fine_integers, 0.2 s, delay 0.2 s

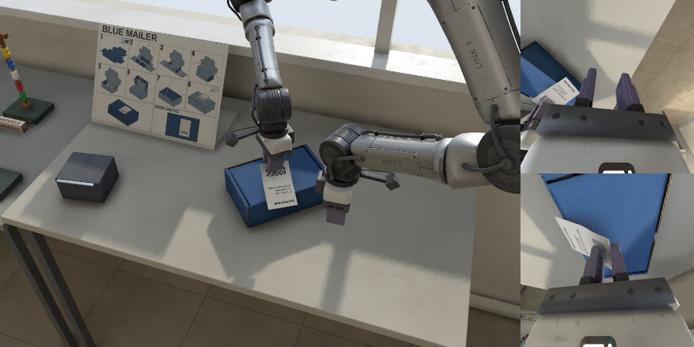R 29 -24 914, -1 0 -100, -46 -89 0, 15. L 107 209 963, 0 0 -100, 92 39 0, 34. Base. Camera 776 563 1778, -55 -47 -69, -63 77 -2
2907,-2379,91423,30482,-7512,-80,1529,10744,20869,96319,-17371,-26145,-39,3400,0,0,0

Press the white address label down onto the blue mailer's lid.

2684,-2755,90850,31335,-7720,358,1529,10746,20862,96319,-17360,-26156,-48,3400,-3,2,-3
